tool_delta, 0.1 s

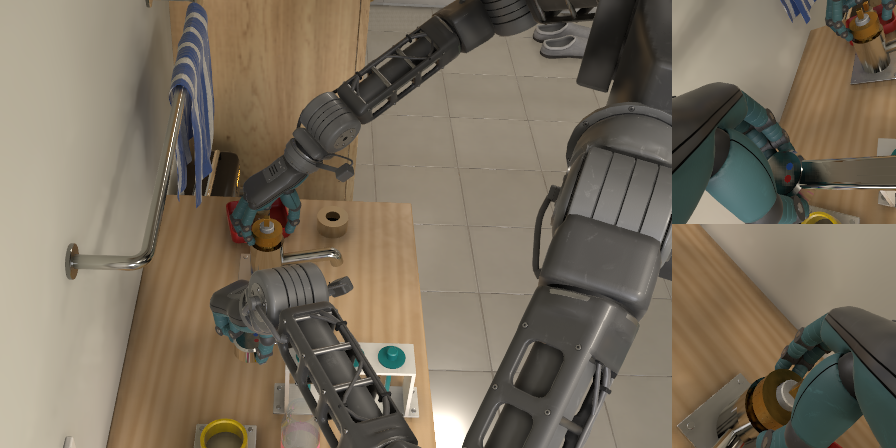R -55 1043 1091, 1 100 1, -95 1 -32, 54, tips 15 13 124, 24 81 125, 7 82 125, -10 40 66. L -66 949 774, 0 100 0, 62 0 -78, 36, tips 15 -20 124, 23 -71 125, 6 -70 125, -10 -43 56. Base. Camera 1155, 4 68 73, 100 -5 0

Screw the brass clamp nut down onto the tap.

R497502499500500472499t500500500i500499500m500499500r500500499 L500500500500500500485t503466489i498519494m500516494r500501500 B500500500
